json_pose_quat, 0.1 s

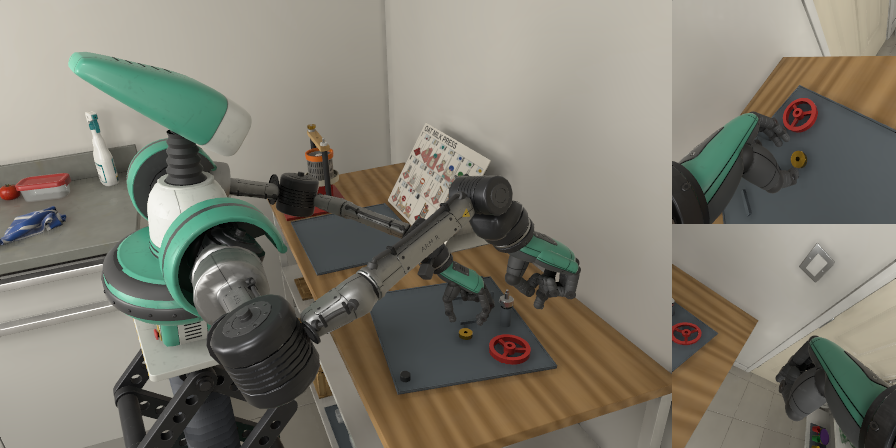R 427 -496 326, 0 -2 -100, 96 -27 0, 0, tips 21 44 80, 17 48 125, 6 44 74, -10 40 66, -23 39 60. L 543 -187 62, -1 0 -100, -81 58 0, 42, tips 15 -18 124, 24 -76 125, 6 -75 125, -10 -40 66, -21 -39 59. Base. Camera -107 -987 816, 36 82 -44, 89 -44 -8
{"right": {"position": [0.427, -0.496, 0.326], "rotation": [0.006, 0.796, 0.605, -0.007], "gripper": 0.000, "thumb": [0.021, 0.044, 0.080], "index": [0.017, 0.048, 0.125], "middle": [0.006, 0.044, 0.074], "ring": [-0.010, 0.040, 0.066], "little": [-0.023, 0.039, 0.060]}, "left": {"position": [0.543, -0.187, 0.062], "rotation": [0.003, 0.456, -0.890, 0.000], "gripper": 0.042, "thumb": [0.015, -0.018, 0.124], "index": [0.024, -0.076, 0.125], "middle": [0.006, -0.075, 0.125], "ring": [-0.010, -0.040, 0.066], "little": [-0.021, -0.039, 0.059]}, "base": [0.000, 0.000, 0.000]}

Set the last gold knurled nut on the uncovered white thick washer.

{"right": {"position": [0.427, -0.495, 0.327], "middle": [0.006, 0.043, 0.074], "ring": [-0.010, 0.040, 0.067], "little": [-0.022, 0.039, 0.060]}, "left": {"position": [0.544, -0.187, 0.041], "rotation": [-0.001, 0.456, -0.890, -0.001], "thumb": [0.015, -0.019, 0.124], "middle": [0.006, -0.076, 0.125], "ring": [-0.010, -0.041, 0.065]}}
